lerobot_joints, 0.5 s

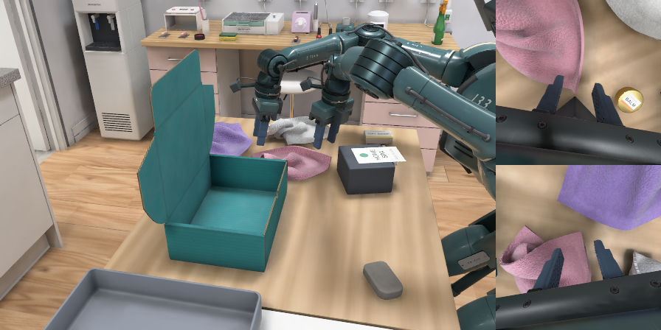R joints 102 24 -103 68 -81 77 -159, 604 -137 864, 17 7 -98, 37 -93 0, 47. L joints 119 -5 -112 85 115 -63 44, 424 -119 875, 14 -10 -98, -62 -79 -1, 43. Torso joints 251. Base. Camera 369 949 1411, 21 -84 -50, -97 -22 -3
{"right_j1.pos": 101.6, "right_j2.pos": 24.4, "right_j3.pos": -102.6, "right_j4.pos": 68.5, "right_j5.pos": -81.2, "right_j6.pos": 76.9, "right_j7.pos": -158.8, "right_grip.pos": 42, "left_j1.pos": 118.8, "left_j2.pos": -5.4, "left_j3.pos": -112.2, "left_j4.pos": 85.0, "left_j5.pos": 115.0, "left_j6.pos": -63.5, "left_j7.pos": 44.0, "left_grip.pos": 39, "t1.pos": 251.3, "forward.pos": 0.0, "left.pos": 0.0, "turn_left.pos": 0.0}

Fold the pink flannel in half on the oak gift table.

{"right_j1.pos": 97.9, "right_j2.pos": 24.5, "right_j3.pos": -103.8, "right_j4.pos": 69.0, "right_j5.pos": -83.5, "right_j6.pos": 73.0, "right_j7.pos": -158.0, "right_grip.pos": 42, "left_j1.pos": 115.5, "left_j2.pos": -7.0, "left_j3.pos": -116.4, "left_j4.pos": 85.7, "left_j5.pos": 112.1, "left_j6.pos": -58.4, "left_j7.pos": 45.8, "left_grip.pos": 40, "t1.pos": 251.3, "forward.pos": -0.1, "left.pos": 0.0, "turn_left.pos": 0.0}
